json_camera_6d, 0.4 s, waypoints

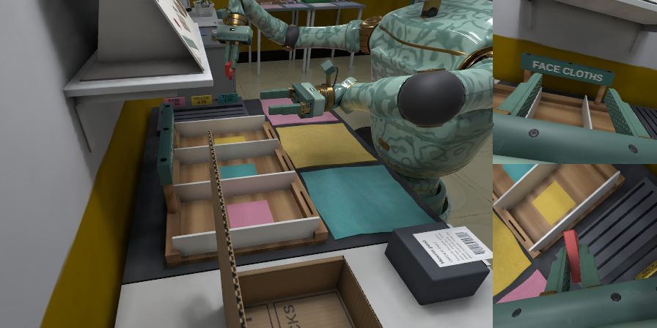R -53 -328 1018, -14 98 10, -95 -17 27, 13. L 56 -150 748, -98 11 -14, -17 -55 82, 84. Base. Camera 522, -1 -82 -57
{"right": {"position": [-0.053, -0.328, 1.018], "rotation": [-0.282, 0.055, -0.958, -0.949, -0.166, 0.270], "gripper": 0.013}, "left": {"position": [0.056, -0.150, 0.748], "rotation": [-0.011, -0.828, -0.560, -0.174, -0.550, 0.817], "gripper": 0.084}, "base": [0.000, 0.000, 0.000]}

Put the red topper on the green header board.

{"right": {"position": [-0.007, -0.256, 0.891], "rotation": [-0.060, 0.082, -0.995, -0.998, -0.014, 0.059], "gripper": 0.000}, "left": {"position": [0.056, -0.150, 0.748], "rotation": [-0.011, -0.828, -0.560, -0.173, -0.550, 0.817], "gripper": 0.084}, "base": [0.000, 0.000, 0.000]}
